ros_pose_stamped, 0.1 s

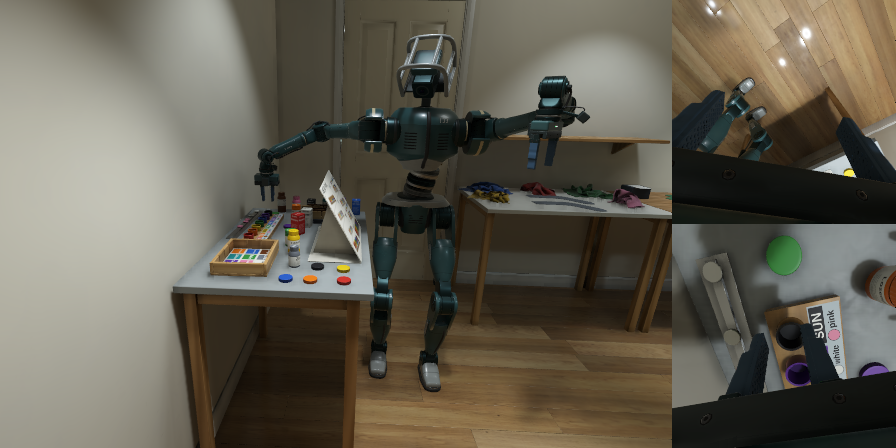R -57 -701 883, -12 -1 -99, -3 100 -1, 33. L 532 269 1162, 1 1 -100, 71 -71 0, 110. Base. Camera 1666 -251 1299, -95 -7 -29, -7 100 2
right_pose: {position: {x: -0.0568, y: -0.7014, z: 0.8827}, orientation: {x: 0.016, y: -0.998, z: 0.005, w: 0.061}}
right_gripper: {position: 0.0330}
left_pose: {position: {x: 0.5318, y: 0.2693, z: 1.1618}, orientation: {x: -0.924, y: -0.382, z: -0.004, w: 0.002}}
left_gripper: {position: 0.1100}
base: {forward: 0.0000, left: 0.0000, turn_left: 0.000}

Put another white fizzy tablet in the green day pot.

right_pose: {position: {x: -0.0556, y: -0.7012, z: 0.8831}, orientation: {x: 0.017, y: -0.998, z: 0.006, w: 0.063}}
left_pose: {position: {x: 0.5334, y: 0.2694, z: 1.1604}, orientation: {x: -0.924, y: -0.382, z: -0.002, w: 0.003}}
base: {forward: -0.0135, left: -0.0004, turn_left: 0.000}
